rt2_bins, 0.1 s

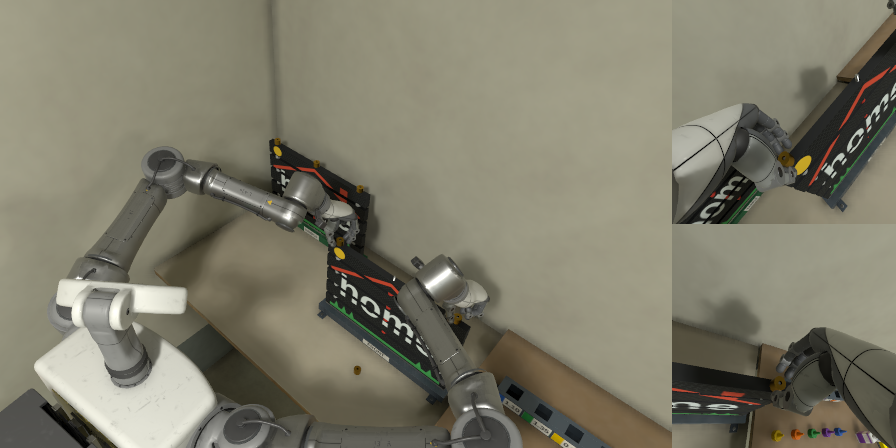R 641 -401 335, 0 0 -100, 86 -50 0, 28, tips 15 29 134, 25 73 135, 7 72 135, -11 43 71. L 690 -27 329, 0 0 -100, -90 44 0, 28, tips 15 -29 134, 26 -73 135, 7 -73 135, -11 -43 71. Base. Camera -131 -519 1270, 62 39 -68, 56 -83 4

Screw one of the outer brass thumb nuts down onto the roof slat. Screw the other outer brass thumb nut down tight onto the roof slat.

0 124 127 133 128 128 132 184 128 128 128 127 129 127 128 129 128 128 128 128 129 129 128 128 127 159 186 128 128 128 128 128 128 128 128 128 128 128 128 128 128 128
